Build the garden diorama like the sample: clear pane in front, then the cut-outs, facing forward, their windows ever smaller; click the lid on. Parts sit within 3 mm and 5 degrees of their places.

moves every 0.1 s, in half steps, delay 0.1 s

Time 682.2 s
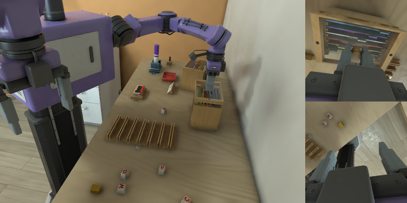C532 R453563334500600500436500423094e372522316 L568607451501600500482500402023e524554522

L500512500
L500514500
L500514500
L500514500
L500516500
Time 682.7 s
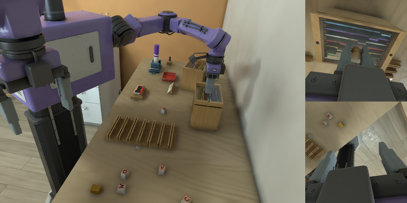C532 R453563334500600500436500423094e372522316 L568610451500600500482500402023e524554522

L500516500
L500520500
L501524502
hold
hold
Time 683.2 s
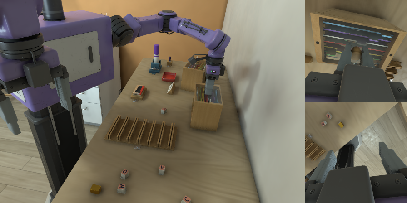C532 R452563334501600500436500423094e372521315 L568611451501600500482500402023e524554522

hold
L501516502
L501510502
L501504502
L501498502
L501496502
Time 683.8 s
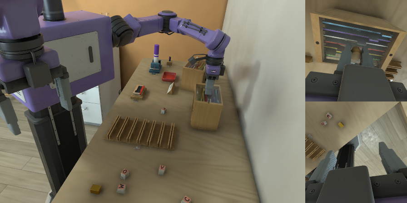C532 R453563334500600500436500423094e372522316 L568611451501600500482500402023e524554522

hold
hold
hold
hold
L497496499500502500540
hold
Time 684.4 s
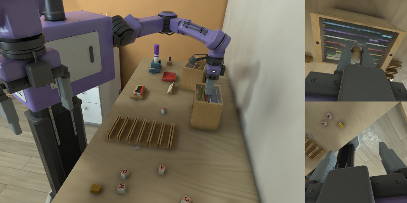C532 R453563334500600500436500423094e372522316 L568611451501600500482500402027e524554522

hold
L500500500
L500498500
L500482500
L500460500
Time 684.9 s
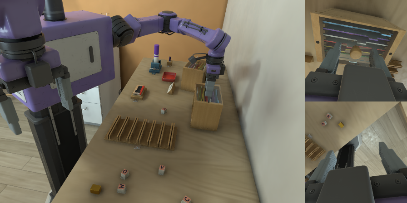C532 R453563334500600500436500423094e372522316 L568609451501600500481500402063e524554522

L495428503
L487402502
L471388505
L460392509
L458416510
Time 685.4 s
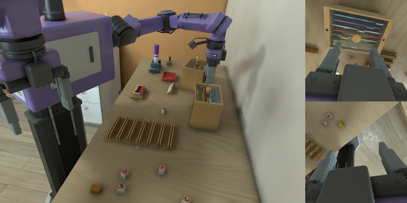C532 R453563334500600500436500423094e372522316 L564588452501600499481500402063e523554523

L464442509
L478470504
hold
L496496502
hold
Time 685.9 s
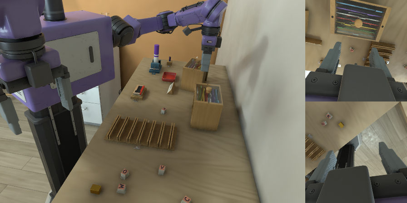C532 R453563334500600500436500423094e372522316 L560583453501600500481500402063e523554523

hold
L500500500
hold
hold
hold
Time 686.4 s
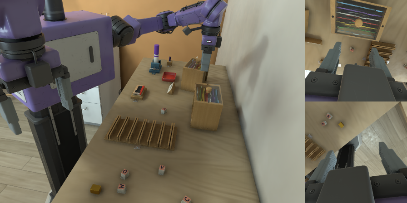C532 R453563334500600500436500423094e372522316 L560583453501600500481500402063e523554523

hold
hold
hold
hold
hold
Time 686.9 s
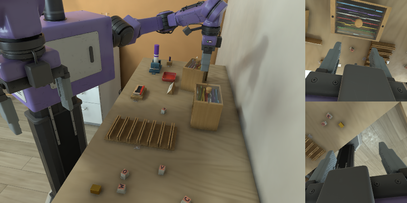C532 R453563334500600500436500423094e372522316 L560583453501600500481500402063e523554523

done
